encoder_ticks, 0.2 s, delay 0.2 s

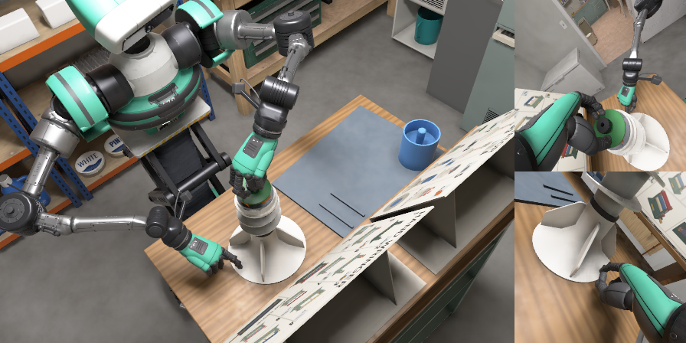R joints 61 62 -75 116 -131 48 -147, 476 -156 880, 3 2 -100, 87 49 3, 0, tips 33 78 94, 29 109 121, 5 41 64, -10 38 59, -22 38 55. L joints 108 23 -82 73 116 -75 -30, 521 -19 1173, 0 3 -100, -14 99 3, 39, tips 15 -20 125, 24 -74 125, 6 -73 125, -10 -40 65, -22 -39 59. Torso joints 287. Base. Camera 1040 -304 1964, -53 31 -79, 63 77 -12
2738,2758,1190,3372,559,2595,375,0,33,78,94,29,109,121,5,41,64,-10,38,59,-22,38,55,3278,2313,1111,2878,3366,1194,1706,39,15,-20,125,24,-74,125,6,-73,125,-10,-40,65,-22,-39,59,287,0,0,2048

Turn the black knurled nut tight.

2742,2748,1184,3361,570,2612,364,0,33,78,94,29,103,124,5,41,64,-10,38,58,-21,37,55,3439,2349,944,3101,3085,1294,2525,39,15,-19,125,24,-74,125,6,-73,125,-10,-40,65,-22,-39,59,286,0,0,2048
